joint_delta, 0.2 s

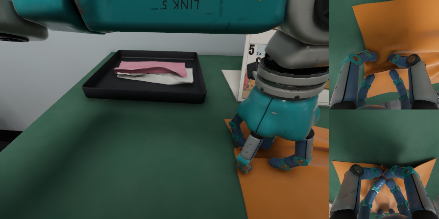R joints 24 79 -44 133 72 -71 -72, 297 -319 13, 2 17 -99, -63 77 12, 11, tips 0 -14 119, 9 0 118, 0 11 118, -5 0 115. L joints 72 -1 -75 84 -114 81 48, 311 -143 17, -1 -18 -98, 66 -74 13, 43, tips 0 22 123, 26 0 123, 0 -35 122, -23 0 123. Torso joints 443. Base. Head 4 40. Camera 161 7 226, 76 5 -64, 7 -100 0

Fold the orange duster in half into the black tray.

R496502498494499503494489t500512494i483500490m500484492r509500495 L496505497502499498497502t500496500i495500500m500495501r505500500 E500501
